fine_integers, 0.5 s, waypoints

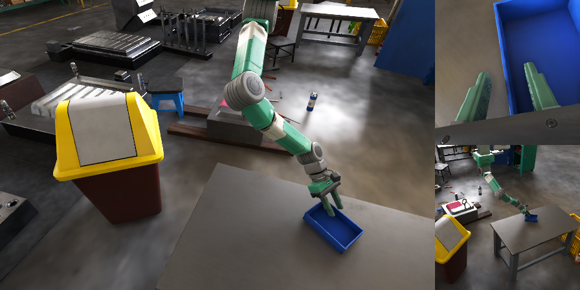R 425 -371 33, 61 -44 -67, -58 -81 0, 42. Camera 175 -975 775, -24 71 -67, 94 33 1
42539,-37141,3251,25302,-8141,11341,4150

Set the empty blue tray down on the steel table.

40894,-35984,10629,25274,-8146,11356,8150
